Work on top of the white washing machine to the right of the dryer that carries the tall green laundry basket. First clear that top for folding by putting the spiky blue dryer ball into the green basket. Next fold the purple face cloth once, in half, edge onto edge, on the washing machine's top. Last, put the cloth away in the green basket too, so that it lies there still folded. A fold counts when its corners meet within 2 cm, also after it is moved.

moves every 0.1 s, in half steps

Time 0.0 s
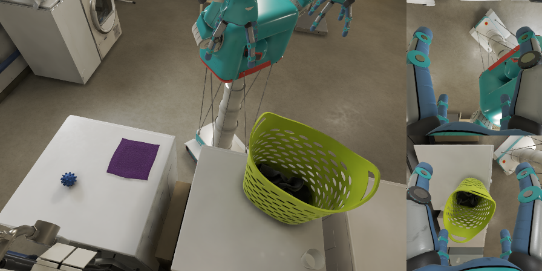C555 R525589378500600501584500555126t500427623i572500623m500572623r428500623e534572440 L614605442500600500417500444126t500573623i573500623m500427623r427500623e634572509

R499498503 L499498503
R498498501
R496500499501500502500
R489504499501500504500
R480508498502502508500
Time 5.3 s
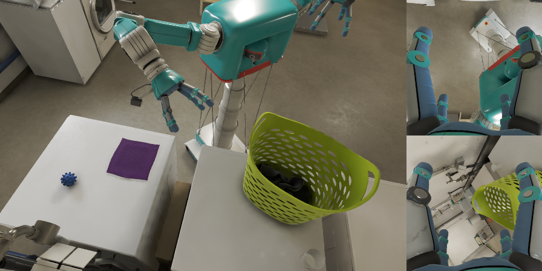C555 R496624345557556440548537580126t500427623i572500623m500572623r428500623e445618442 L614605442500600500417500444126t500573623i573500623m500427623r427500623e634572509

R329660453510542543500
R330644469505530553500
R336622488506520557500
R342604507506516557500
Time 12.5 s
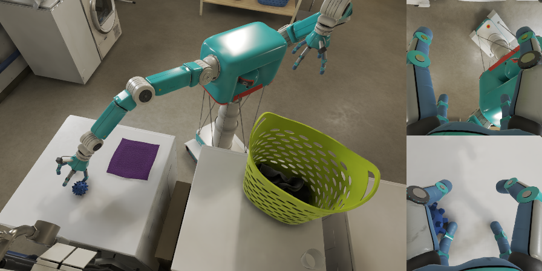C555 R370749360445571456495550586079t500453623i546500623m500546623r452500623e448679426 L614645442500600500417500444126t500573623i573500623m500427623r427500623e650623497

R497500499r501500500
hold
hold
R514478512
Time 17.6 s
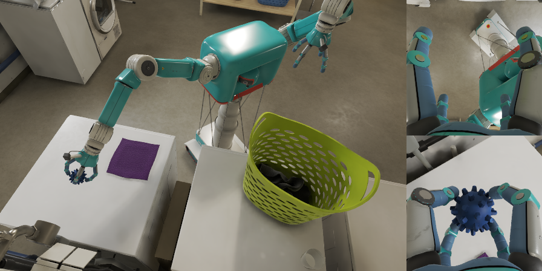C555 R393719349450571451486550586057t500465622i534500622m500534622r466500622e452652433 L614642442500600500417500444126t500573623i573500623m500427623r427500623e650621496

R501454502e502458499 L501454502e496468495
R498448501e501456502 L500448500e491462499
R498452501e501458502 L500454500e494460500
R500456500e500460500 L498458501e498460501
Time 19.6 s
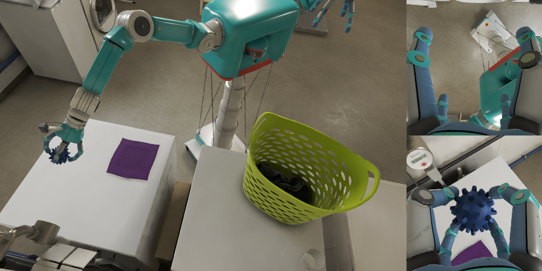C555 R393679349450571451486549586057t500464622i534500622m500534622r466500622e453611432 L614602442500600500417500444126t500573623i573500623m500427623r427500623e649582496

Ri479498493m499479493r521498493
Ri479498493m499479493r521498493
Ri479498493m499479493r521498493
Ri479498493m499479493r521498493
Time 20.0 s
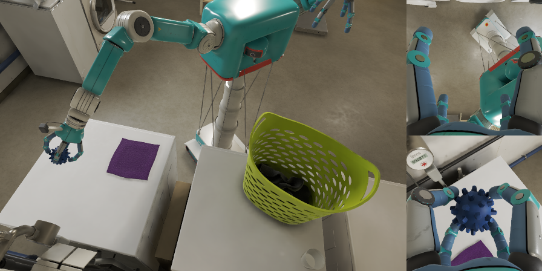C555 R393679349450571451486550586057t500464622i534500622m500534622r466500622e453611432 L614602442500600500417500444126t500573623i573500623m500427623r427500623e649582496

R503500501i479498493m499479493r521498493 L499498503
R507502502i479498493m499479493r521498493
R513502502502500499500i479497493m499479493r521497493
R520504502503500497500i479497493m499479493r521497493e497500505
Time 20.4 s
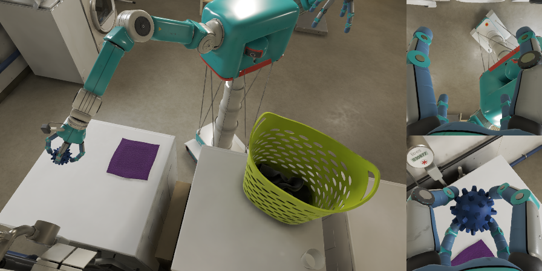C555 R394680349450571451486549586057t500464622i534500622m500534622r466500622e453611432 L614602442500600500417500444126t500573623i573500623m500427623r427500623e649582496

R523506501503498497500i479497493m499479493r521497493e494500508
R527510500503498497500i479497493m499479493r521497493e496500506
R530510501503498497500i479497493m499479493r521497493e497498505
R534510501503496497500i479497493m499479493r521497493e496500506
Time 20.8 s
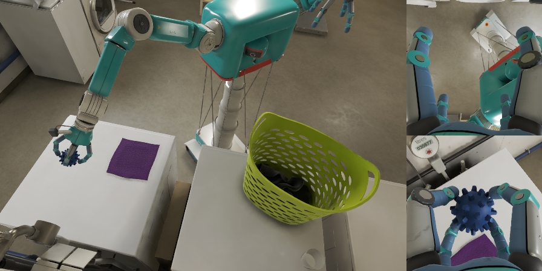C555 R400683349452574452486547587057t500464622i534500622m500534622r466500622e452611434 L614602442500600500417500444126t500573623i573500623m500427623r427500623e649582496

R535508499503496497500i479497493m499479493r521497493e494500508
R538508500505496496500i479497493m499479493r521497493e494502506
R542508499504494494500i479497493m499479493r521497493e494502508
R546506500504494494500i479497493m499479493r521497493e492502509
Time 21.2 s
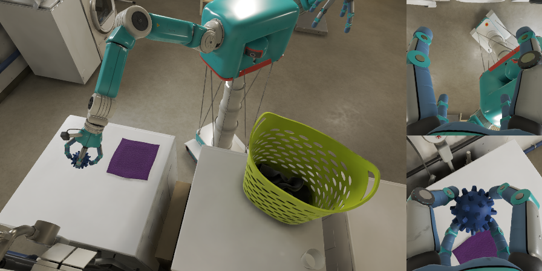C555 R409685349456577453484545588057t500464622i534500622m500534622r466500622e451611435 L614602442500600500417500444126t500573623i573500623m500427623r427500623e649583496

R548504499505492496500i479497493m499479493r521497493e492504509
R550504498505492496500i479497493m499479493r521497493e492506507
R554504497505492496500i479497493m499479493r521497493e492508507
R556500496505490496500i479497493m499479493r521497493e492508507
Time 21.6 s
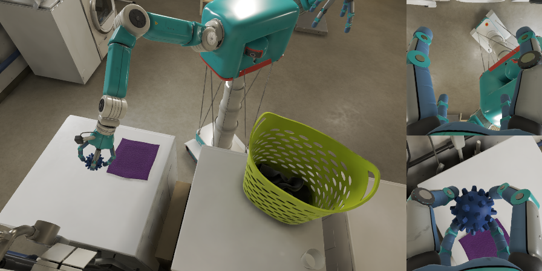C555 R419687348461579453481543588057t500464622i534500622m500534622r466500622e449612437 L614602442500600500417500444126t500573623i573500623m500427623r427500623e649582496

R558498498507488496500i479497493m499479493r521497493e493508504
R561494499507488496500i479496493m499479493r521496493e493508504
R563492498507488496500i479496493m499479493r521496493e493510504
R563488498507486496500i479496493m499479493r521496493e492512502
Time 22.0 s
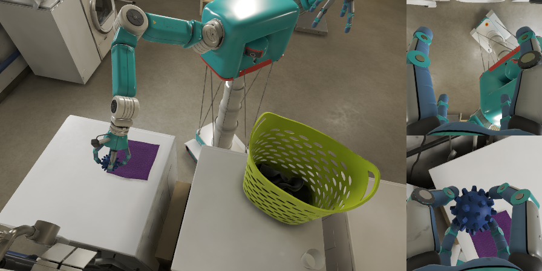C555 R434686347468583454473539588057t500464622i534500622m500534622r466500622e448614438 L614602442500600500417500444126t500573623i573500623m500427623r427500623e649582496

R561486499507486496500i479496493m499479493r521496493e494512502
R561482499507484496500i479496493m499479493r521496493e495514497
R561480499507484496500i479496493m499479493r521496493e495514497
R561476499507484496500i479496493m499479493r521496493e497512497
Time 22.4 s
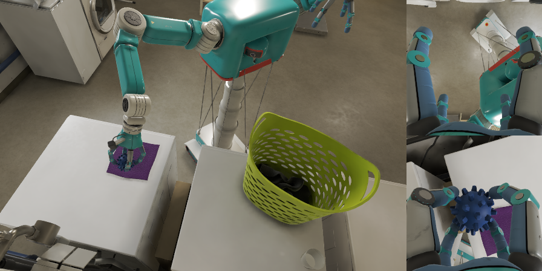C555 R448683347476586456464535587057t500464622i534500622m500534622r466500622e446617438 L614602442500600500417500444126t500573623i573500623m500427623r427500623e649582496

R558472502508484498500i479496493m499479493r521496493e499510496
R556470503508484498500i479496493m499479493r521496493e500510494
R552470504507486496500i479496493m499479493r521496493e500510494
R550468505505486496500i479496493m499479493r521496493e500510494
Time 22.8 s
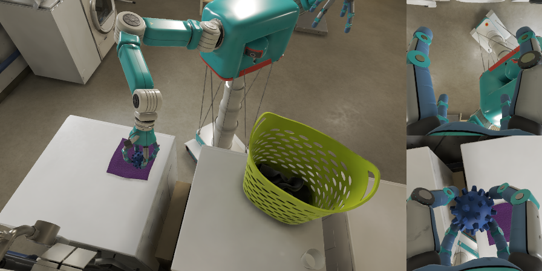C555 R461678347483589458455531584057t500464622i534500622m500534622r466500622e446619437 L614602442500600500417500444126t500573623i573500623m500427623r427500623e649582496

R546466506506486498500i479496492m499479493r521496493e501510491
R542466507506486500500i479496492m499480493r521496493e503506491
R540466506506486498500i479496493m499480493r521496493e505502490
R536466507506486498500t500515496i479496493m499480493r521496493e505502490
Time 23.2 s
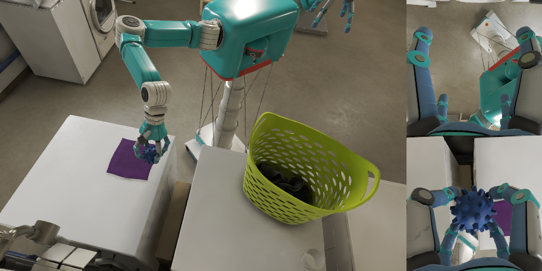C555 R471671348489591461446528580056t500464622i534500622m500534622r466500622e447621435 L614602442500600500417500444126t500573623i573500623m500427623r427500623e649582496

R532466508506488498500i479496493m499480493r521496493e505502490
R530468507506490498500i479496493m499480493r521496493e505500490
R526470508504490501500i479496493m499480493r521496493e505502490
R521470508504492501500i479496493m499480494r521496493
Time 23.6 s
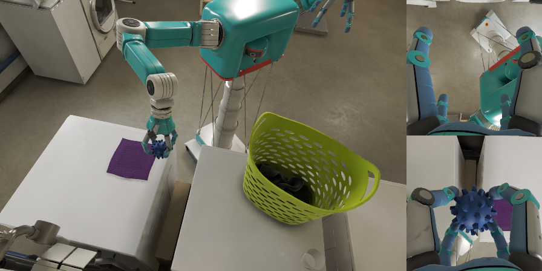C555 R478665350493593464440525576056t500465622i534500622m500534622r466500622e448621433 L614602442500600500417500444126t500573623i573500623m500427623r427500623e649582496

R517474507504494499500i479496493m499480494r521496493
R515478506502494499500i479496493m499480494r521496493
R513482506502494499500i479496493m499480494r521496493
R510484505502496499500i479496493m499480494r521496493
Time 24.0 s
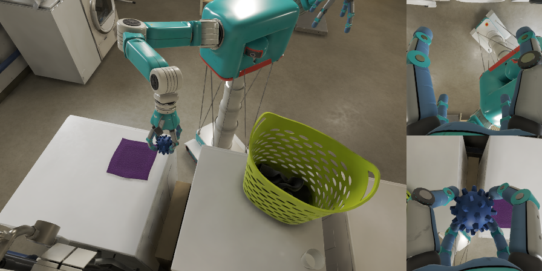C555 R481660351495594466436523573056t500465622i534500622m500534622r466500622e449620432 L614602442500600500417500444126t500573623i573500623m500427623r427500623e649582496

R508486504502498499500i479496493m499480494r521496493
Ri479496493m499480494r521495493
R501494502500498500500i479495493m499480494r521495493
Ri479495493m499480494r521495493
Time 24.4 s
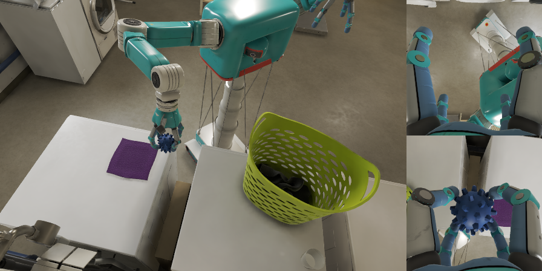C555 R482659351495594466435523573056t500465622i534500622m500534622r466500622e449619431 L614602442500600500417500444126t500573623i573500623m500427623r427500623e649582496

Ri479495493m499480494r521495493
Ri479495493m499480494r521495493
Ri479495493m499480494r521495493
R502498499i479495493m499480494r521495493
R512494498500498500500i479495493m499480494r521495493
R532488494500494500500i479495493m499480494r521495493
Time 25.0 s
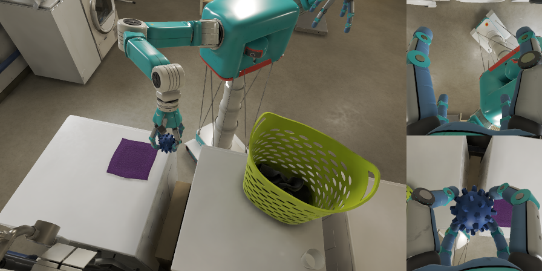C555 R483659351496594466435523572056t500465622i534500622m500534622r466500622e450619431 L614602442500600500417500444126t500573623i573500623m500427623r427500623e649582496

R554480491500490500500i479495493m499480494r521495493
R577476490500486500500i479495493m499480494r521495493
R596472490500482500500i480495493m498480494r521495493e545462464
R611470493500480500500i480495493m498480494r521495493
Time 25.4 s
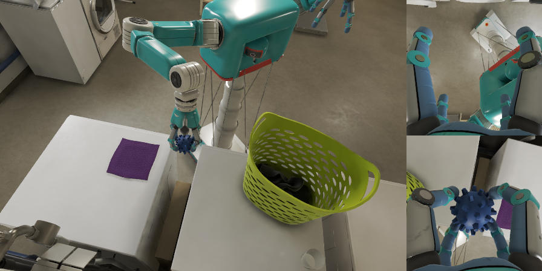C555 R500654348499594466427522565056t500465622i534500622m500534622r466500622e457613424 L614602442500600500417500444126t500573623i573500623m500427623r427500623e649582496

R628466498498478501500i480495493m498480494r521495493
R640472509500476500500i480495493m498480494r521495493e575452461
R649474518499474498500i480495493m498480494r521495493e584448466
R655478531499474498500i480495493m498481494r521495493e587450471
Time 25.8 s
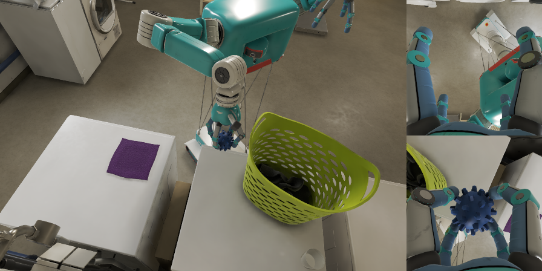C555 R531648349505594466417523550056t500465622i534500622m500534622r466500622e474602415 L614602442500600500417500444126t500573623i573500623m500427623r427500623e649582496

R655486544500474500500i480495493m498481494r521495493e592454478
R648492554500474500500i480495493m498481494r521495493e592458487
R638498560499476498500i480495493m498481494r521495493e589462494
R624504563499478498500t500516496i480495493m498481494r521495493e583468498
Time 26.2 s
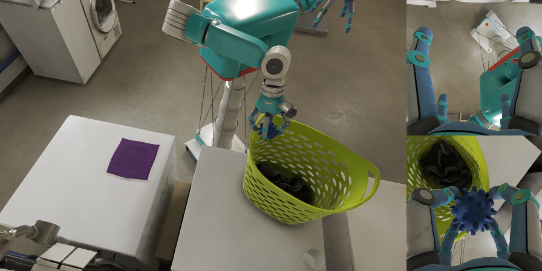C555 R564647360512594468408523533057t500465622i534500622m500534622r466500622e495592412 L614602442500600500417500444126t500573623i573500623m500427623r427500623e649582496

R605510562500482500500i480495493m498481494r521495493e575474503
R587510560500484500500i480495493m498481494r521495493e563478507
R567510550499488498500i480495493m498481494r521495493e551484508
R546508538499492498500i480495493m498481494r521495493e536490507
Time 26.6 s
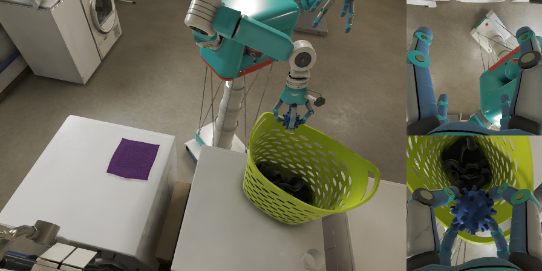C555 R583649371515594469405522523056t500465623i534500622m500534622r466500622e509587413 L614602442500600500417500444126t500573623i573500623m500427623r427500623e649582496

R525504524i480495493m498481494r521495493e522494503
R510500511502498499500i480495493m498481494r521495493e509498501
Rt500516495i480495493m498481494r521495493
Ri480495493m498481494r521495493
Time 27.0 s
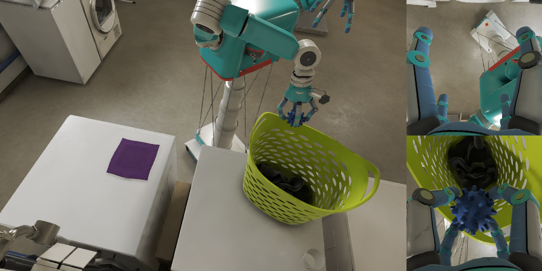C555 R588651375516594470405523520056t500465623i534500622m500534622r466500622e512586413 L614602442500600500417500444126t500573623i573500623m500427623r427500623e649582496

Ri480495493m498481494r521495493
Ri480495493m498481494r521495493
Ri480495493m498481494r521495493
Ri480495493m498481494r521495493
R497496503i480495493m498481494r521495493
Ri480495493m498481494r521495493
Ri480495493m498481494r521495493
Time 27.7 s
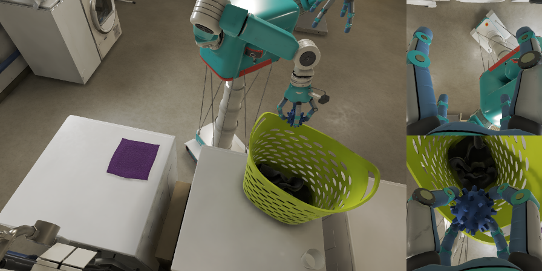C555 R588651375516594470405523520056t500465623i534500622m500534622r466500622e512586413 L614602442500600500417500444126t500573623i573500623m500427623r427500623e649582496

Ri480495493m498481494r522495493
Ri480495493m498481494r522495493
R503508495i480495493m498481494r521495493
R516544478502500506500i480495493m498481494r521495492
R530578463506502513500i480494493m498481494r522494493
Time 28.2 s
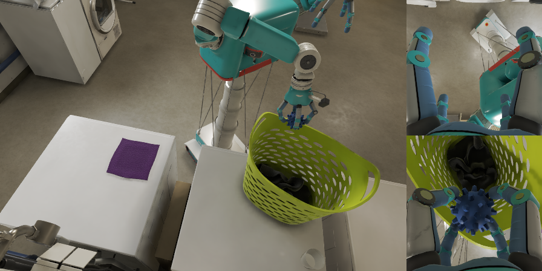C555 R589653374516594470405522520056t500465623i534500622m500534622r466500622e515588412 L614602442500600500417500444126t500573623i573500623m500427623r427500623e649582496

R535592459509504514500i480494493m498481494r521494493 L502498499
R532594464506502513500i480494493m498481494r521494493
R529596472506500511500i480494493m498481494r521494493
R525596479505500509500i480494493m498481494r521494493e566562483
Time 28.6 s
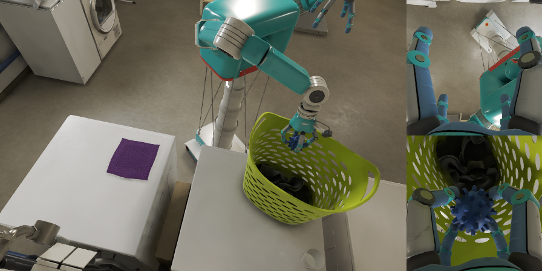C555 R597677365504597477403509523056t500465623i534500622m500534622r466500622e531602405 L614602442500600500417500444126t500573623i573500623m500427623r427500623e649582496

R525598486505498509500i480494493m498481494r521494493
R524600490505498509500i480494493m498481494r521494493
R523600494505498509500i480494493m498481494r521494493
R521596501504496507500i480494493m498481494r521494493
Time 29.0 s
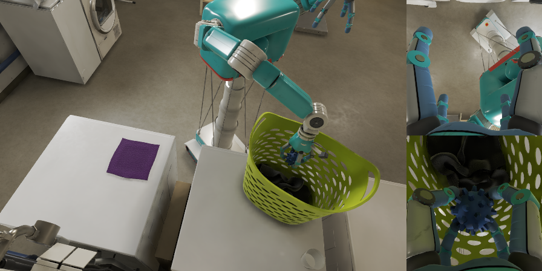C555 R602700362497598481403501522056t500465623i534500622m500534622r466500622e544618402 L614602442500600500417500444126t500573623i573500623m500427623r427500623e649582496

R518588509504496505500i480494493m498481494r521494493
R514578512503496503500i480494493m498481494r521494493
R513568513503496503500i480494493m498481494r521494493
R511564513503496503500i480494493m498481494r521494493
